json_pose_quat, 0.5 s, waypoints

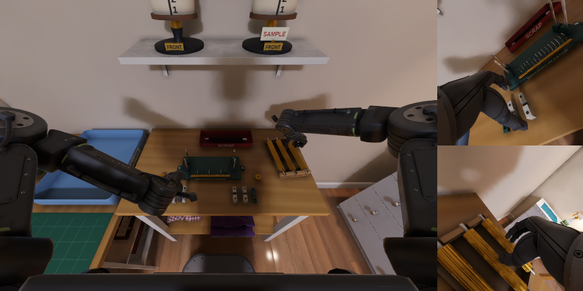R 579 -336 74, 1 0 -100, 27 -96 0, 32, tips 12 17 105, 20 62 105, 5 62 105, -8 33 55, -18 33 50. L 368 141 70, 0 0 -100, -100 -10 0, 74, tips 13 4 104, 20 -82 106, 5 -83 106, -8 -34 56, -18 -33 50. Base. Head 0 49. Camera 132 0 586, 66 0 -75, 0 -100 0
{"right": {"position": [0.579, -0.336, 0.074], "rotation": [0.001, -0.990, -0.138, -0.004], "gripper": 0.032, "thumb": [0.012, 0.017, 0.105], "index": [0.020, 0.062, 0.105], "middle": [0.005, 0.062, 0.105], "ring": [-0.008, 0.033, 0.055], "little": [-0.018, 0.033, 0.050]}, "left": {"position": [0.368, 0.141, 0.070], "rotation": [0.000, -0.740, 0.672, 0.000], "gripper": 0.074, "thumb": [0.013, 0.004, 0.104], "index": [0.020, -0.082, 0.106], "middle": [0.005, -0.083, 0.106], "ring": [-0.008, -0.034, 0.056], "little": [-0.018, -0.033, 0.050]}, "base": [0.000, 0.000, 0.000], "head": [0.002, 0.852]}

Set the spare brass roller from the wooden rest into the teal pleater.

{"right": {"position": [0.567, -0.372, 0.072], "rotation": [-0.001, -0.998, -0.056, -0.002], "gripper": 0.031, "thumb": [0.013, 0.018, 0.105], "index": [0.019, 0.062, 0.105], "ring": [-0.008, 0.034, 0.054], "little": [-0.018, 0.033, 0.048]}, "left": {"rotation": [0.003, -0.743, 0.670, 0.002], "gripper": 0.075, "index": [0.020, -0.083, 0.105], "little": [-0.018, -0.032, 0.050]}, "head": [0.004, 0.851]}
